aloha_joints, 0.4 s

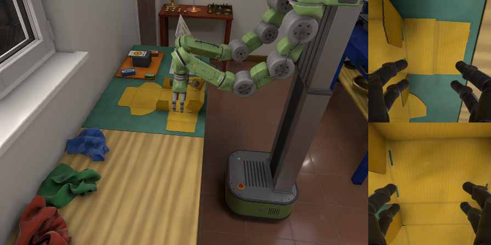R joints -19 18 27 63 52 -137 -19, 553 -35 77, 0 0 -100, 0 100 0, 104, tips 18 -60 147, 18 60 147, -18 60 147, -18 -60 147. L joints 0 12 28 77 70 -155 -23, 548 185 111, 3 -6 -100, 1 100 -6, 75, tips 18 48 147, 18 -43 147, -18 -44 147, -18 45 148. Torso joints 739. Base. Camera 420 1299 877, 7 -78 -62, -99 -11 2
[0.004, 0.207, 0.491, 1.352, 1.224, -2.708, -0.393, 0.60, 0.018, 0.048, 0.147, 0.018, -0.043, 0.147, -0.018, -0.044, 0.147, -0.018, 0.045, 0.148, -0.333, 0.312, 0.471, 1.098, 0.904, -2.396, -0.329, 0.83, 0.018, -0.060, 0.147, 0.018, 0.060, 0.147, -0.018, 0.060, 0.147, -0.018, -0.060, 0.147, 0.739, 0.000, 0.000, 0.000]

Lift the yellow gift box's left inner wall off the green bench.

[0.131, 0.211, 0.475, 1.320, 1.274, -2.707, -0.499, 0.51, 0.018, 0.042, 0.144, 0.018, -0.034, 0.134, -0.018, -0.035, 0.134, -0.018, 0.037, 0.137, -0.334, 0.320, 0.400, 1.093, 0.824, -2.280, -0.408, 0.91, 0.018, -0.067, 0.147, 0.018, 0.067, 0.147, -0.018, 0.067, 0.147, -0.018, -0.067, 0.147, 0.739, 0.000, 0.000, 0.000]
